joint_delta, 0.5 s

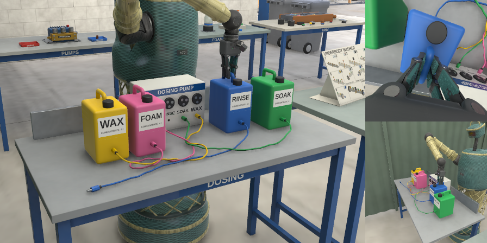R joints 130 22 58 123 117 61 86, 545 31 243, -1 0 -100, -6 -100 0, 15. Torso joints 694. Base. Camera 2030 -1114 719, -80 49 -35, 52 85 1

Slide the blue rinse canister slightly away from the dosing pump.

R497525492481501518454485 B500500500
